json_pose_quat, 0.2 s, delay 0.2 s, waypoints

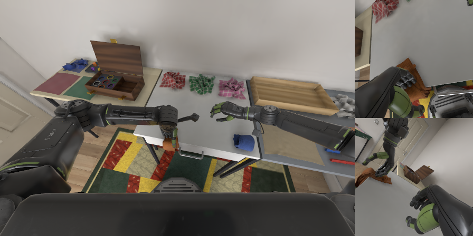R 452 -203 852, 22 45 -87, 39 77 50, 24, tips 15 27 124, 21 66 125, 4 66 125, -13 67 122, -27 68 110. L 342 20 811, -41 -6 -91, -90 -16 41, 55, tips 15 -12 124, 22 -82 125, 4 -82 125, -13 -83 122, -27 -84 110. Base. Head 0 55. Camera 94 -2 1361, 57 0 -82, 0 -100 0
{"right": {"position": [0.452, -0.203, 0.852], "rotation": [0.057, 0.224, 0.940, 0.251], "gripper": 0.024, "thumb": [0.015, 0.027, 0.124], "index": [0.021, 0.066, 0.125], "middle": [0.004, 0.066, 0.125], "ring": [-0.013, 0.067, 0.122], "little": [-0.027, 0.068, 0.110]}, "left": {"position": [0.342, 0.020, 0.811], "rotation": [0.158, 0.747, -0.630, -0.141], "gripper": 0.055, "thumb": [0.015, -0.012, 0.124], "index": [0.022, -0.082, 0.125], "middle": [0.004, -0.082, 0.125], "ring": [-0.013, -0.083, 0.122], "little": [-0.027, -0.084, 0.110]}, "base": [0.000, 0.000, 0.000], "head": [-0.002, 0.961]}

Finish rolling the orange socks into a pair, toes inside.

{"right": {"position": [0.453, -0.203, 0.851], "middle": [0.004, 0.067, 0.126], "ring": [-0.012, 0.067, 0.122], "little": [-0.027, 0.069, 0.110]}, "left": {"position": [0.341, 0.013, 0.808], "rotation": [0.029, 0.758, -0.607, -0.238], "gripper": 0.056, "thumb": [0.015, -0.011, 0.124], "index": [0.021, -0.082, 0.126], "middle": [0.003, -0.083, 0.125], "little": [-0.027, -0.083, 0.110]}, "base": [0.000, 0.000, 0.001], "head": [-0.004, 0.961]}
